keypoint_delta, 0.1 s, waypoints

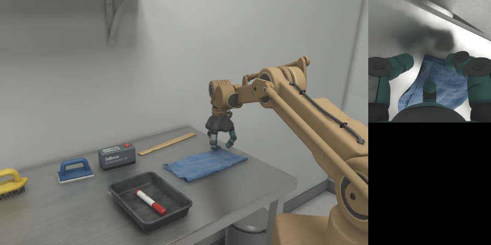R 147 538 1183, 3 100 -5, 50 -6 -86, 50, tips 0 -35 120, 30 18 120, -31 18 120. Camera 568, 1 36 93, 100 -1 0

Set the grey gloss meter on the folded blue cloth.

R500485500502500496498500504t500500500i499500500m500500500
